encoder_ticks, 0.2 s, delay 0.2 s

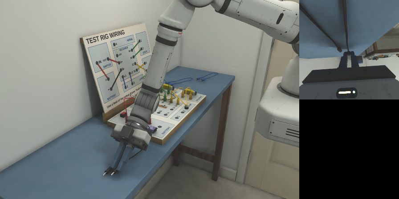R joints -33 63 101 107 46 20, 483 456 850, -4 79 -61, -100 -5 0, 10. Torso joints 613. Base. Camera 91 908 1346, 48 -77 -43, -85 -53 0
1673,2764,3193,3264,2566,2273,10,613,0,0,2048

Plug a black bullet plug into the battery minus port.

1673,2713,3219,3239,2560,2307,0,613,0,0,2048
